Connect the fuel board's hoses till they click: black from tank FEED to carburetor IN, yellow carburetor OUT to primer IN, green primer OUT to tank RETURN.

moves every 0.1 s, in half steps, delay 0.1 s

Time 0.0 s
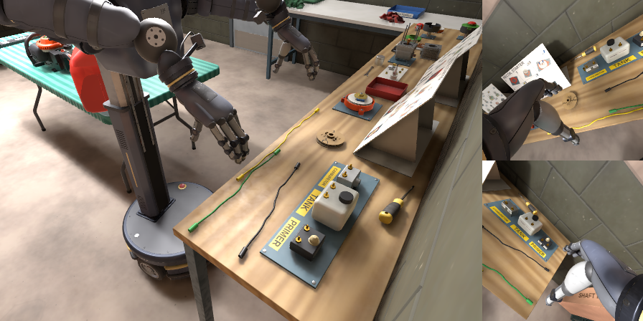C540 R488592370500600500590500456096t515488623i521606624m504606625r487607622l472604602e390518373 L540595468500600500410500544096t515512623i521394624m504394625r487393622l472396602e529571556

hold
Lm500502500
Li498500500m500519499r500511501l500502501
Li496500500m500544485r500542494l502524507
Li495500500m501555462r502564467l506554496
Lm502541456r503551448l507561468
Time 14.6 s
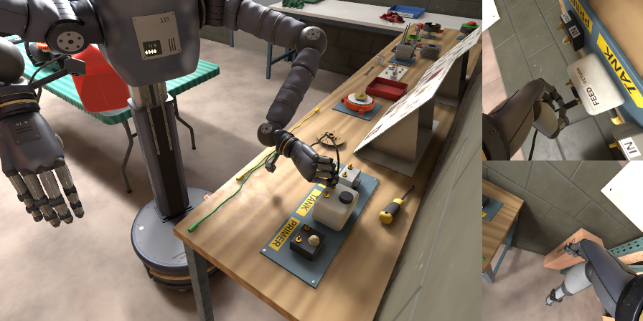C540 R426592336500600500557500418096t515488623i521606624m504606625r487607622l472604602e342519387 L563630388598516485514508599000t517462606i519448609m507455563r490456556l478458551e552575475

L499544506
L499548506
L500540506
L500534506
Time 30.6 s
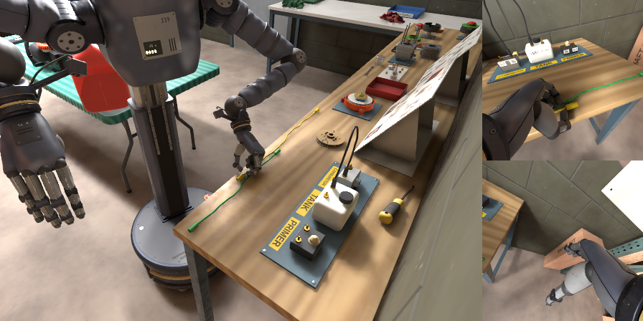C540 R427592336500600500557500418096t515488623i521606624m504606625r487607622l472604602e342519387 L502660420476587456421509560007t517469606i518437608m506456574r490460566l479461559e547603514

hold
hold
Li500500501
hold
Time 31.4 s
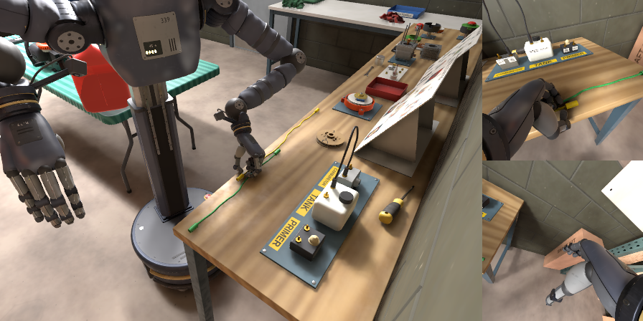C540 R427592336500600500557500418096t515488623i521606624m504606625r487607622l472604602e342519387 L502660420476586456421509560003t517466606i518439607m506456574r490460566l479461559e547603515

Li500499501
hold
Lt500499500
Lt500503499i500501500
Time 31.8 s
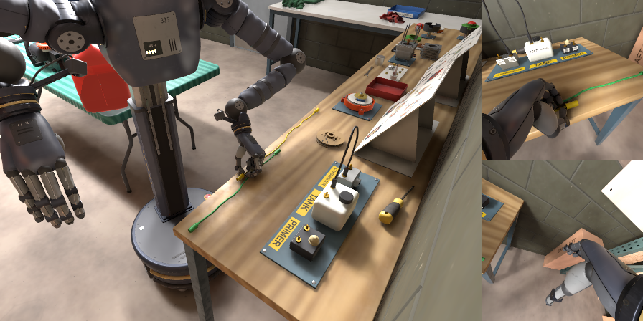C540 R427592336500600500557500418096t515488623i521606624m504606625r487607622l472604602e342519387 L502660420476586456421509560001t517463606i518438607m506456574r490460566l479461559e547604515

L498506501t500500498i500504499m500501498r500500498l500500499
Lt500498500i499499501m500501500r499500500l500500501
Lr500500501
L495496503m500500501r500500501
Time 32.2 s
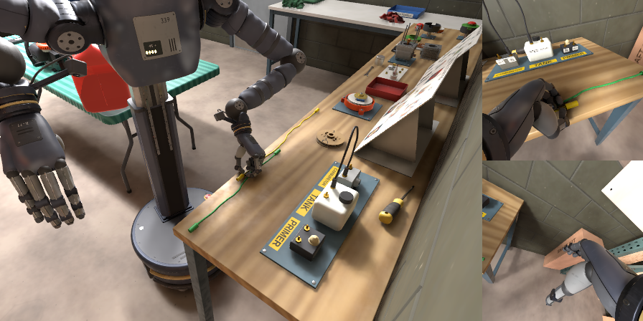C540 R427592336500600500557500418096t515488623i521606624m504606625r487607622l472604602e342519387 L502660420476586456421509560000t517462606i518439606m506457574r490460566l478461560e547604515

L497484503t500499501
L500466500
L500452498t500502500
L500448500t500501499i500503499r500500499l501500499
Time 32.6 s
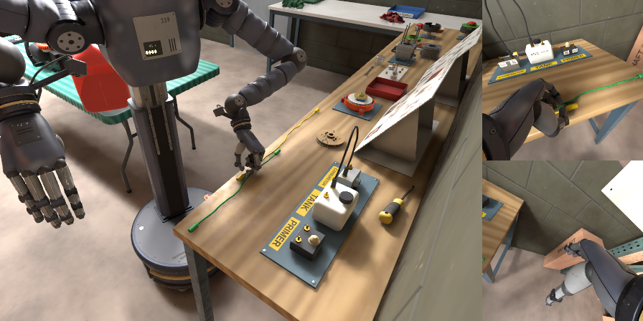C540 R427592336500600500557500418096t515488623i521606624m504606625r487607622l472604602e342519387 L501654420476587456421508560000t517462606i518437608m506457574r490460566l478461560e548602515

L500450502t500499500i500503500r500499500e514480493
L500468500i500505500r500499500
Li500505500r500500501
Lt500499500i501505500
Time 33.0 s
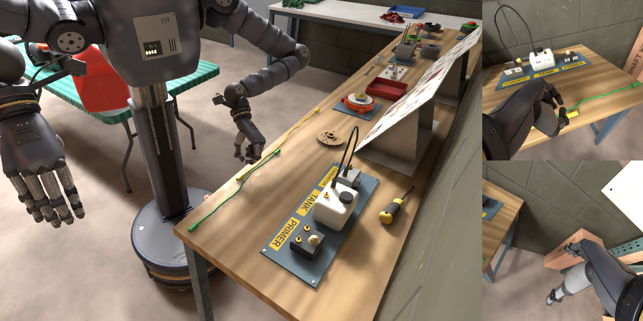C540 R427592336500600500557500418096t515488623i521606624m504606625r487607622l472604602e342519387 L501647420476587456421508560000t517461606i518442608m506457574r490459566l479461559e550599514

Lt500498500i501505500
L500504502t500506500i499496500
L500520502500500498500i499494500
L497538503501500496500
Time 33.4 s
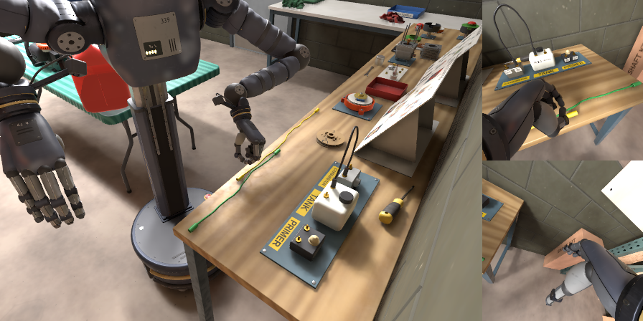C540 R427592336500600500557500418096t515488623i521606624m504606625r487607622l472604602e342519387 L501649421476587456421509560000t517464606i518441608m506457574r490460567l479461559e549600514

L495548503499500496500
L497550503499498496500
L500542502
L500532502
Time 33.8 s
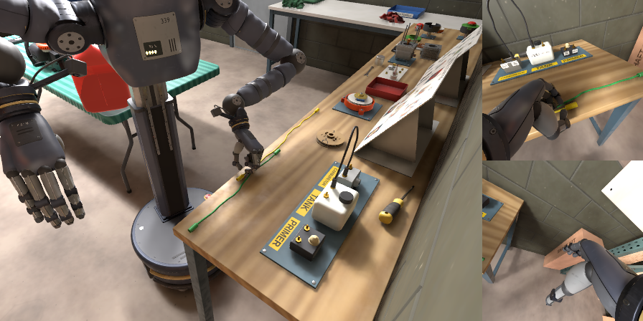C540 R427592336500600500557500418096t515488623i521606624m504606625r487607622l472604602e342519387 L501659421479587456421511560004t517467606i518439608m506457574r490460567l479461559e546605514

L500518502
L500506500
hold
hold
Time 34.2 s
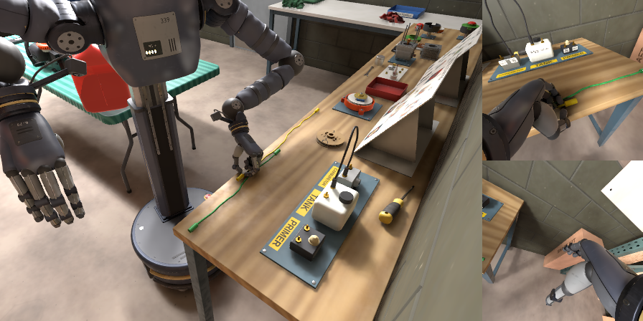C540 R427592336500600500557500418096t515488623i521606624m504606625r487607622l472604602e342519387 L501660421479587456421511560003t518466606i518439608m506457574r490460567l479461559e545605515

L500506500t500496501i501505500e503496495
L500508500
Li500505500
L500508500i500505500
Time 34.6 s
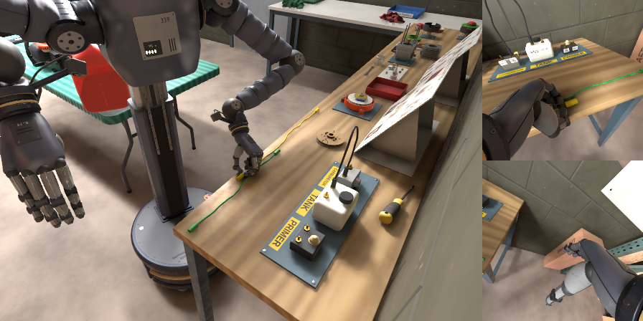C540 R427592336500600500557500418096t515488623i521606624m504606625r487607622l472604602e342519387 L501660421479587456421511560000t519462606i519443608m506457574r490460567l479461559e546605514

Li500505500
Lt499499501i500501500
Lt499501500i500502499r500500499
L500506502t499498498i501506497m500500498r500500497l500500499
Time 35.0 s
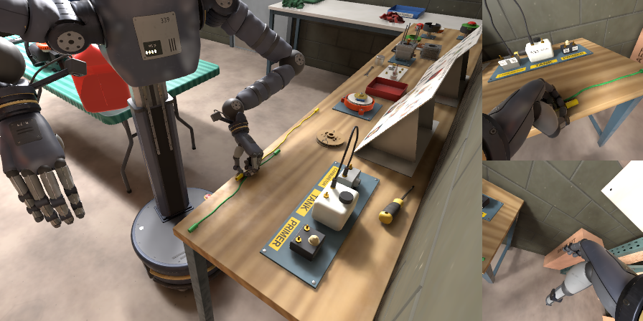C540 R427592336500600500557500418096t515488623i521606624m504606625r487607622l472604602e342519387 L501660421479587455421511560000t519461606i519444608m506457574r490460566l479461559e546605514

L500494500t499497498m500500497l500500497
L500478502i501506497m500500497r500500497
L500462502t500495498i501506497m500500497r500500497l500500497
L500452500t500496498m500500497r500500497
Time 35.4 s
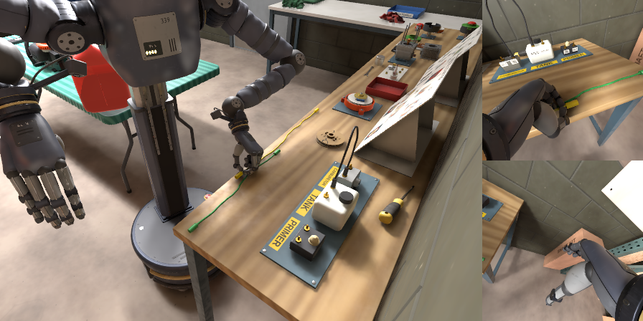C540 R427592336500600500557500418096t515488623i521606624m504606625r487607622l472604602e342519387 L501656421479587456421511560000t519461605i519446608m507457571r490460563l479461556e547604514

L500446500t500497499i501504498m500500497r500500497l501499498
L500448500t499497499m500500497r500500497l501499498e514480493
L500468500m500500497l500499498
Li501505498m500500497r500499498l500499498
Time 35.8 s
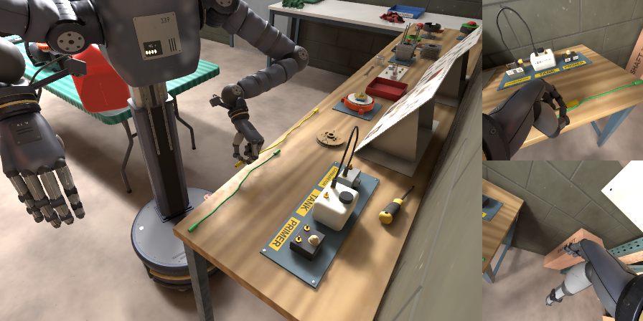C540 R427592336500600500557500418096t515488623i521606624m504606625r487607622l472604602e342519387 L501647421479587456421511560000t519462606i519446608m507457567r490460559l479460553e549600513

Lm500499498
Lm500499498r500499499l500499499
Lr499499499
Lt499496498
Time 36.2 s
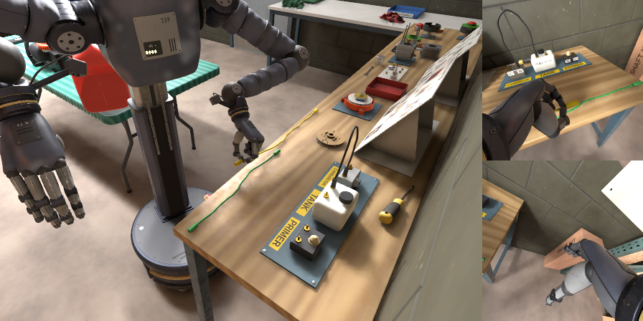C540 R427592336500600500557500418096t515488623i521606624m504606625r487607622l472604602e342519387 L501647421479587456421511560000t519462606i519447608m507456564r490459558l479459552e549600513

Lr500499499
Lr500499499
hold
hold
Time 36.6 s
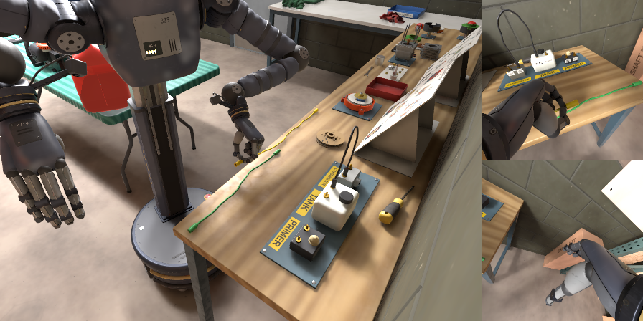C540 R427592336500600500557500418096t515488623i521606624m504606625r487607622l472604602e342519387 L501647421479587456421511560000t519462606i519447609m507456564r490458557l478458552e549600513

hold
hold
hold
hold
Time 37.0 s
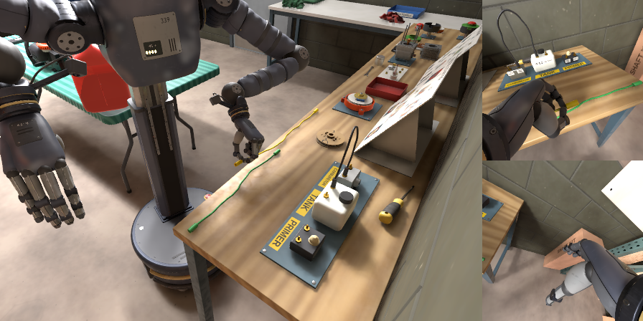C540 R427592336500600500557500418096t515488623i521606624m504606625r487607622l472604602e342519387 L501647421479587456421511560000t519462606i519447609m507456564r490458557l478458552e549600513

hold
hold
hold
hold
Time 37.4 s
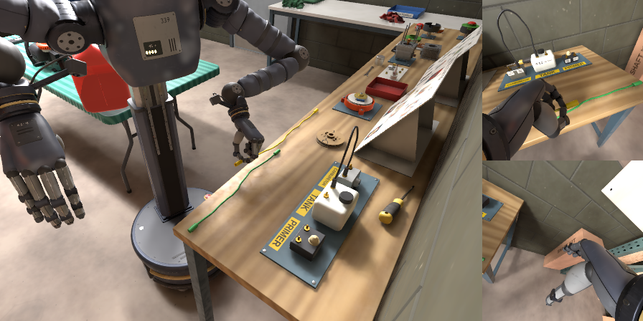C540 R427592336500600500557500418096t515488623i521606624m504606625r487607622l472604602e342519387 L501647421479587456421511560000t519462606i519447609m507456564r490458557l478458552e549600513

hold
hold
hold
hold
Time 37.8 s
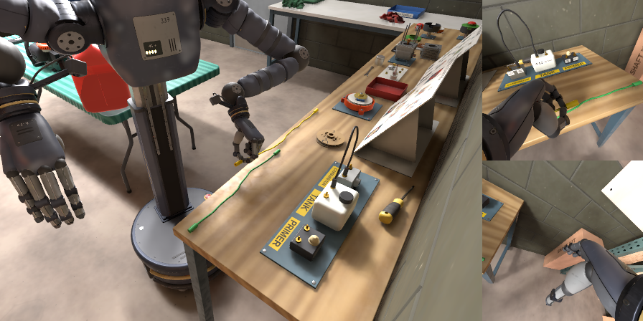C540 R427592336500600500557500418096t515488623i521606624m504606625r487607622l472604602e342519387 L501647421479587456421511560000t519462606i519447609m507456564r490458557l478458552e549600513

hold
hold
hold
hold
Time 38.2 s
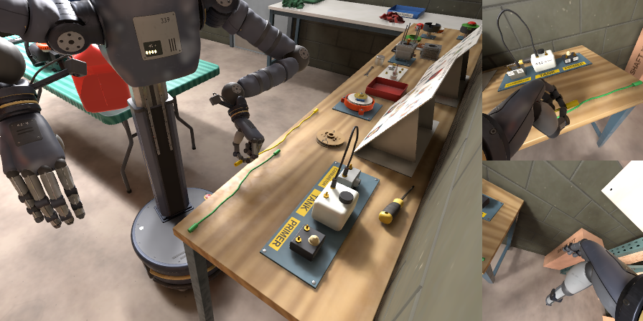C540 R427592336500600500557500418096t515488623i521606624m504606625r487607622l472604602e342519387 L501647421479587456421511560000t519462606i519447609m507456564r490458557l478458552e549600513

hold
hold
hold
hold
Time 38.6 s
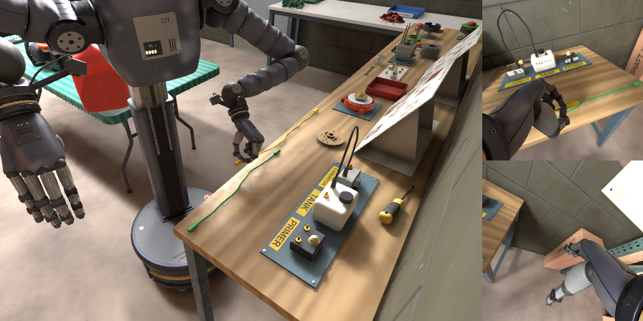C540 R427592336500600500557500418096t515488623i521606624m504606625r487607622l472604602e342519387 L501647421479587456421511560000t519462606i519447609m507456564r490458557l478458552e549600513

hold
hold
hold
hold
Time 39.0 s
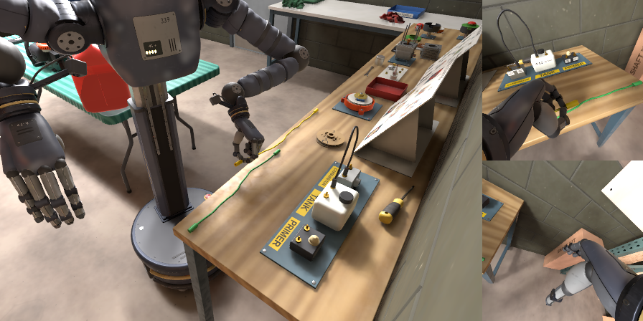C540 R427592336500600500557500418096t515488623i521606624m504606625r487607622l472604602e342519387 L501647421479587456421511560000t519462606i519447609m507456564r490458557l478458552e549600513

hold
hold
hold
hold
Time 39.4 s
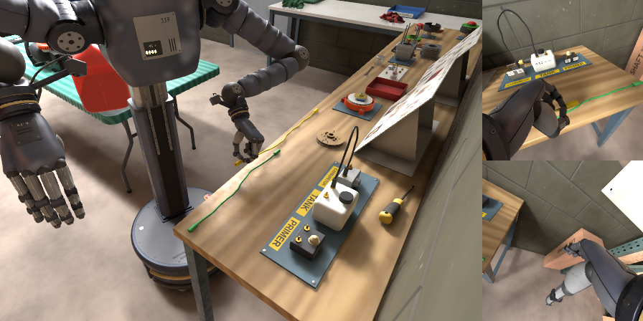C540 R427592336500600500557500418096t515488623i521606624m504606625r487607622l472604602e342519387 L501647421479587456421511560000t519462606i519447609m507456564r490458557l478458552e549600513

hold
hold
hold
hold
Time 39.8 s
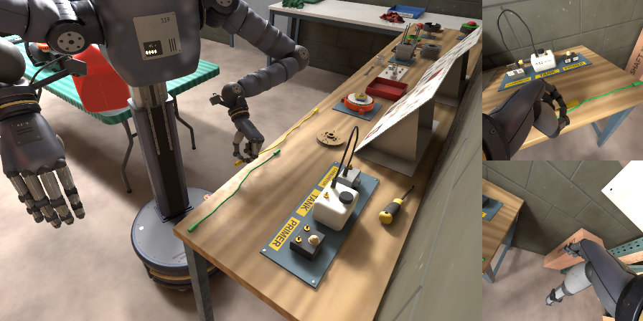C540 R427592336500600500557500418096t515488623i521606624m504606625r487607622l472604602e342519387 L501647421479587456421511560000t519462606i519447609m507456564r490458557l478458552e549600513

hold
hold
hold
hold
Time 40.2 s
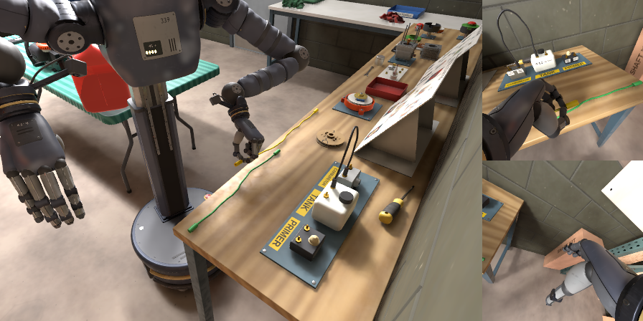C540 R427592336500600500557500418096t515488623i521606624m504606625r487607622l472604602e342519387 L501647421479587456421511560000t519462606i519447609m507456564r490458557l478458552e549600513

hold
hold
hold
hold
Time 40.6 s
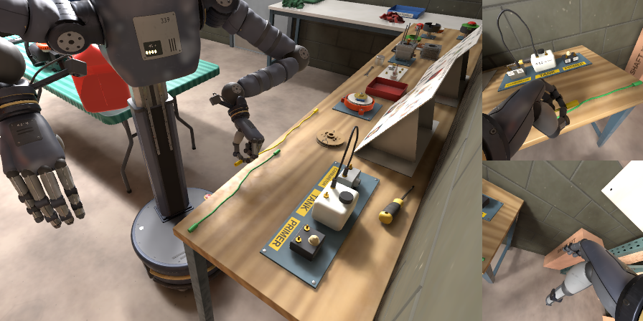C540 R427592336500600500557500418096t515488623i521606624m504606625r487607622l472604602e342519387 L501647421479587456421511560000t519462606i519447609m507456564r490458557l478458552e549600513

L507488489506502493500t500495498i501505497
L514476477512506485500i501506496r500499499l500500499
L519470466516506477500m500499499
L523472460517506473500t499495497
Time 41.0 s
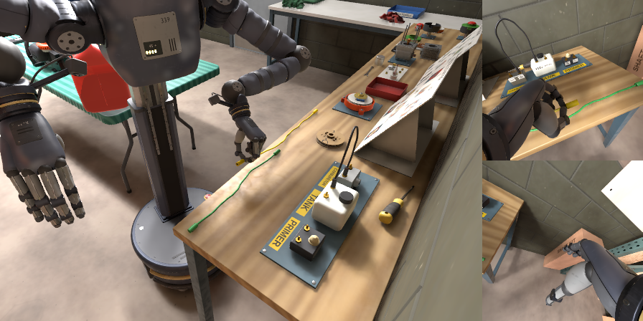C540 R427592336500600500557500418096t515488623i521606624m504606625r487607622l472604602e342519387 L504643417487592463424514563000t519462606i520447609m507455564r490457556l478458551e550599507

L525474457520508472500
L525476457522510471500e503478431
L526480455522508471500e499478430
L528484456520508470500e496478435
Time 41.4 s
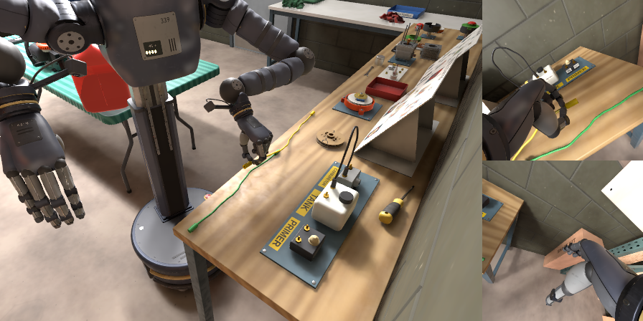C540 R427592336500600500557500418096t515488623i521606624m504606625r487607622l472604602e342518387 L510638408505597478431520570000t519462606i520447609m507455563r490457556l478458551e550595492

L528486456520508470500e494478436
L528488454521508468500e491476438
L526490453521508468500
L526490453520510470500
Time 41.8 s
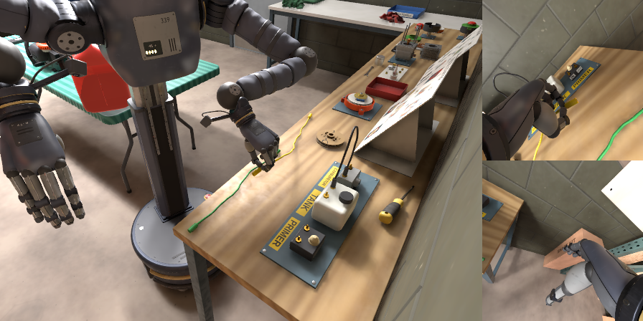C540 R427592336500600500557500418096t515488623i521606624m504606625r487607622l472604602e342518387 L517636399526596492441523577000t519462606i520447609m507455563r490457556l478458551e548590479

L526494455522510471500
L528494456522508471500
L528496454520508470500
L526496453520508470500e478476449
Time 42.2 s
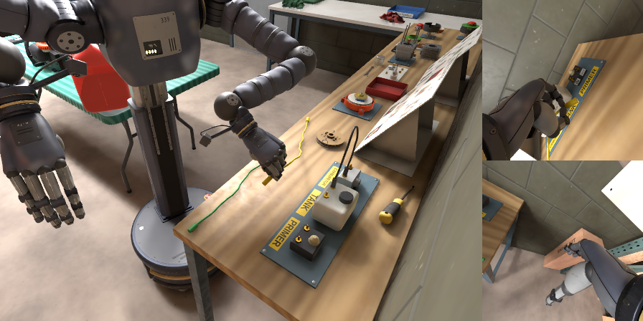C540 R427592336500600500557500418096t515488623i521606624m504606625r487607622l472604602e342518387 L524634390547588504451522584000t519462606i520447609m507455563r490457556l478458551e544586468

L526496455520508470500e476474448
L526498455520510470500t500493497i501507496
L528500456521510468500t500492496i501508495
L528500456521510468500t500493496
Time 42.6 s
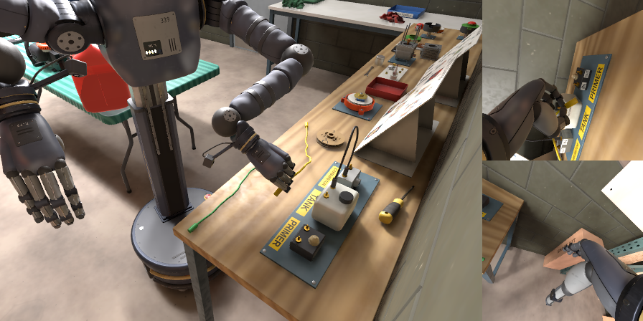C540 R427592336500600500557500418096t515488623i521606624m504606625r487607622l472604602e342518387 L530634380566574514461518590000t519462606i520447609m507455563r490457556l478458551e538582457

L526502455520508470500t500492496
L526504453520508470500t500491495i501510494
L526506455520510470500t500490494i501511493
L525506457520510470500t500489493
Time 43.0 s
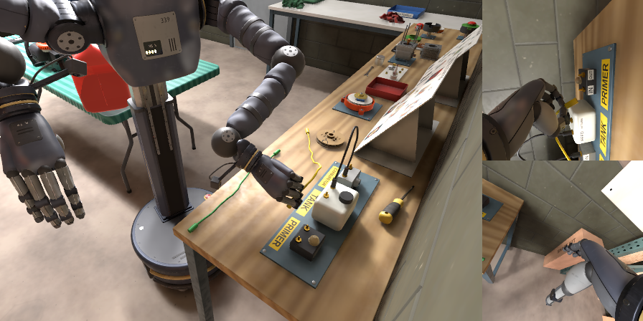C540 R427592336500600500557500418096t515488623i521606624m504606625r487607622l472604602e342518387 L537634369583552519472510595000t519462606i521447609m507455563r490457556l478458551e530581449

L525508459520508472500t500488493i501512492e457498466
L522510462517508475500e458500471
L518508471513508481500
L511508482510506486500
